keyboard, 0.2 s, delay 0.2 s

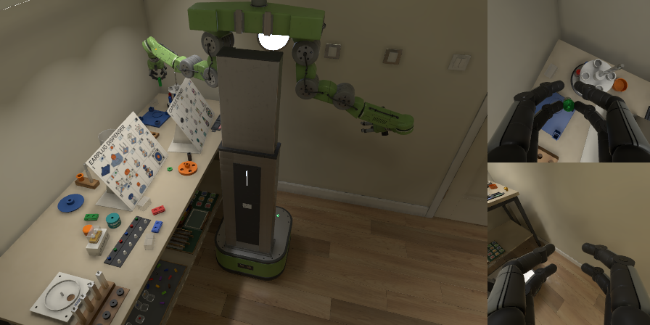R 643 989 1477, -31 53 78, 93 0 37, 40, tips 18 -28 147, 18 28 146, -18 28 146, -18 -28 147. L -530 899 1909, -7 90 44, 99 0 17, 14, tips 18 15 147, 18 -15 147, -18 -16 146, -18 16 147. Base. Camera 1150, -1 64 77, 100 1 0

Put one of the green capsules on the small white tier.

R> d1 f1 w3 L> d1 f1 w4 x1 ring 0 -1 -1 B 1 0 0.0
